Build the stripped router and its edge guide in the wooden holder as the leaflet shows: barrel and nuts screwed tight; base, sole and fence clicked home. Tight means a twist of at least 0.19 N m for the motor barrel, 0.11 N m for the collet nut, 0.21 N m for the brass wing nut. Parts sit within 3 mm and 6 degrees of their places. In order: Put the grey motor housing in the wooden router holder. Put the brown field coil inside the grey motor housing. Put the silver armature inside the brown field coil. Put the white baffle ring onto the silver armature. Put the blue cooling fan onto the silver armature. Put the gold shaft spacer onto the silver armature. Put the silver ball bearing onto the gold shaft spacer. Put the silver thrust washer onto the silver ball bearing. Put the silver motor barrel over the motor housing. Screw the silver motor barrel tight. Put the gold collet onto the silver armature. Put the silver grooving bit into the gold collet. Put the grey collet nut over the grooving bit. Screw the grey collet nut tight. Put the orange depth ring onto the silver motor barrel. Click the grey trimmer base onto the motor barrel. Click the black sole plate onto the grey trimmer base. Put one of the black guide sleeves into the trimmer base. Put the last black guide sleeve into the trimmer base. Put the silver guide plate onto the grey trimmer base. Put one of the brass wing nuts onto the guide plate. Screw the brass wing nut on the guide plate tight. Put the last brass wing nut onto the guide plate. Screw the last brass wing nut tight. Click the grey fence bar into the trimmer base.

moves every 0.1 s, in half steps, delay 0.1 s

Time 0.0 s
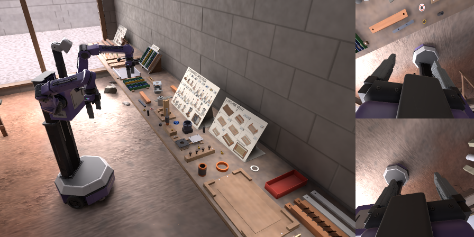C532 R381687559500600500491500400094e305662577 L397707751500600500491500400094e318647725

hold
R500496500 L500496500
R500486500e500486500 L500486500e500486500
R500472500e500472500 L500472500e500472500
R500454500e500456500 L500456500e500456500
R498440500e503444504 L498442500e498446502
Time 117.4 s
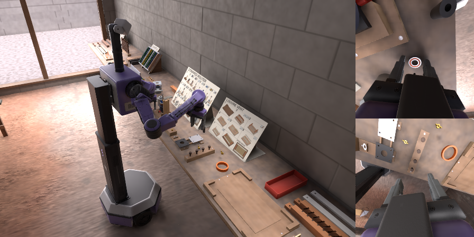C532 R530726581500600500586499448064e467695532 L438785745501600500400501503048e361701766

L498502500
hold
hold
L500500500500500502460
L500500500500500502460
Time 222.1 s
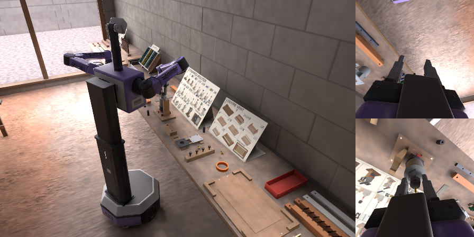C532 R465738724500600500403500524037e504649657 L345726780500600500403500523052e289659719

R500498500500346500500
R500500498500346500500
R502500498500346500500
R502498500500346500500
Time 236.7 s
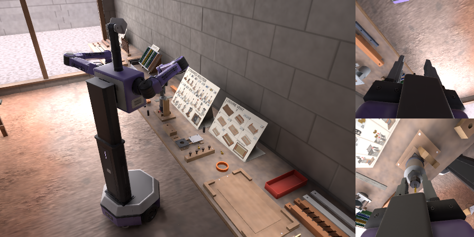C532 R465739724500600500489500401037e503649657 L345726780500600500403500523052e289659719

R500500498500418500500
R500500498500454500500
hold
hold
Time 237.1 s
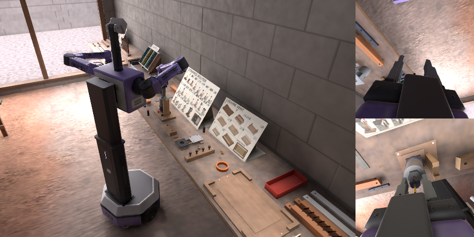C532 R465739723500600500540501408037e503649657 L345726780500600500403500523052e289659719

hold
hold
R500498500500500500463
hold
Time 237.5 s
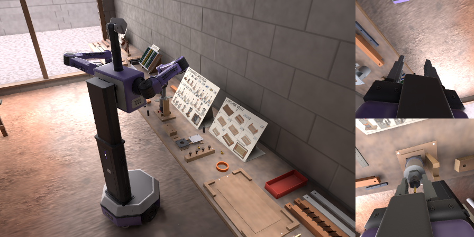C532 R465739723500600500543501410037e503649657 L345726780500600500403500523052e289659719

hold
R500500500500506500500
R500500500500534500500
R500500500500568500500
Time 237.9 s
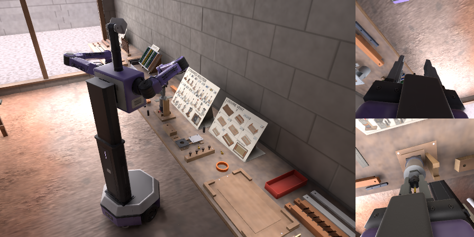C532 R465739723500600500541500409022e503649657 L345726780500600500403500523052e289659719

R500500500500602500500e496496503
R500500500500624500500
R502500500500636500500
R502500500500642500500
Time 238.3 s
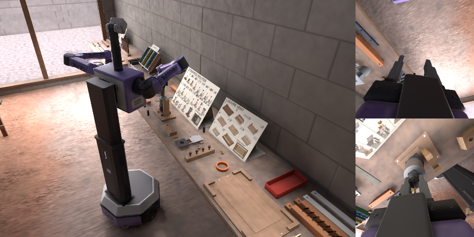C532 R465739724500600500498500400022e503649657 L345726780500600501403500523052e289659719

R502500500500644500500
R500500500500646500500
R500500500500646500500
R500500500500644500500
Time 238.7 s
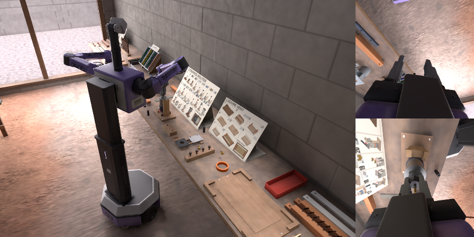C532 R465739724500600500422500437022e503649657 L345726780500600500403500523052e289659719

R500500500500644500500e498496500
R500500500500644500500
R500500500500644500500
R500500500500642500500
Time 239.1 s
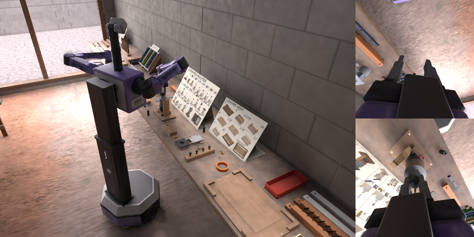C532 R465739724500600500401500511022e503649657 L345726780500600501403500523052e289659719

R500500500500628500500
R500500500500610500500
R500500500500584500500
R500500500500560500500
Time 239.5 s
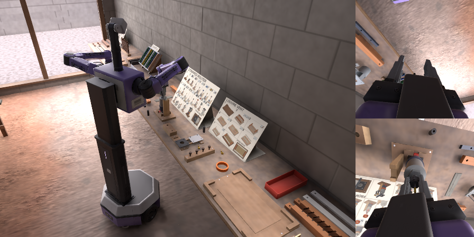C532 R465739724500600500430500571022e503649657 L345726780500600500403500523052e289659719

R500500500502544500500
R500500500502536500500
R500500500500534500500
R500500500500532500500
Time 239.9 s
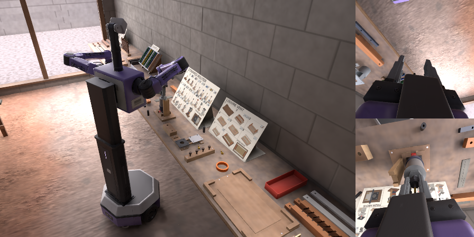C532 R465739723500600500450500587022e503649657 L345726780500600501403500523052e289659719

R500500500500534500500
R500500500500532500500
R500500500500532500500
R500500500500532500500
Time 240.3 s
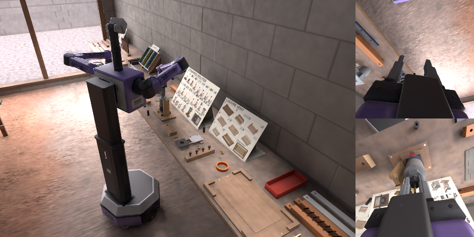C532 R465739723500600500467500594022e503649657 L345726780500600500403500523052e289659719

R500500500500534500500
R500500500500534500500
R500500500500534500500
R500500500502532500500
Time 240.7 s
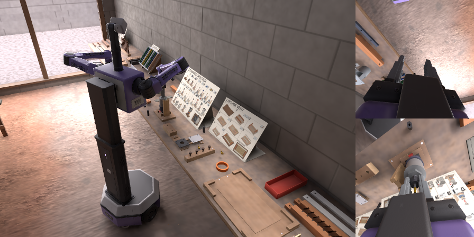C532 R465739724500600500484500599022e503649657 L345726780500600501403500523052e289659719

R500500500502526500500
R500500500500520500500
R500500500500514500500
R500500500500512500500
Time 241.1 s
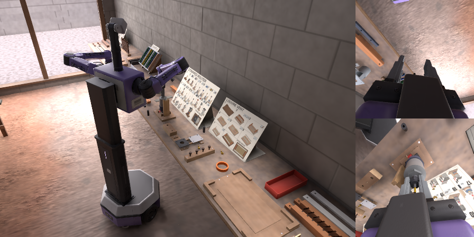C532 R465739723500600500498500600022e504650657 L345726780500600501403500523052e289659719

R500500500500500500500
hold
hold
hold
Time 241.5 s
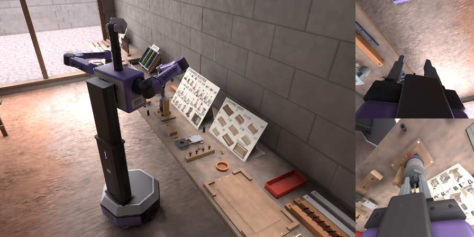C532 R465739723500600500499500600022e504650657 L345726780500600500403500523052e289659719

hold
R500500500500500500540
R500500500500500500540
R500500500500500500540
R500500500500500500540
